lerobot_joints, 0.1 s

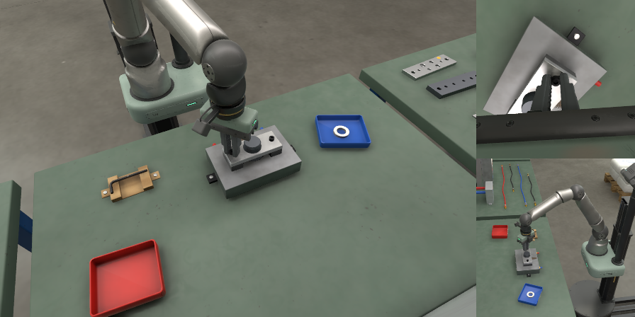R joints 5 28 23 88 -12 66 -110, 576 113 945, 1 0 -100, -76 -65 -1, 11. Torso joints 406. Camera 990 -27 1443, -59 22 -77, 39 92 -4
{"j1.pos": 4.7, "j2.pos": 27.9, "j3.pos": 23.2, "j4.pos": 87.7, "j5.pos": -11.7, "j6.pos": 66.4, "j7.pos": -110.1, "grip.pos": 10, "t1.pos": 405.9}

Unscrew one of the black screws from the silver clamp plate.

{"j1.pos": 5.3, "j2.pos": 28.0, "j3.pos": 24.1, "j4.pos": 87.9, "j5.pos": -12.1, "j6.pos": 66.3, "j7.pos": -114.4, "grip.pos": 24, "t1.pos": 405.9}
